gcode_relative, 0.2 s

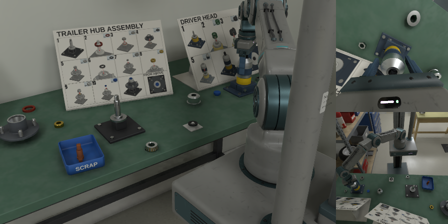R 579 -478 96, 0 0 -100, -44 90 0, 74. Camera -346 613 648, 70 -53 -47, -61 -79 -2

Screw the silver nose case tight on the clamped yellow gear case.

G91 G1 X-0.4 Y0.0 Z0.2 A0.0 B0.0 C5.4 S34.4
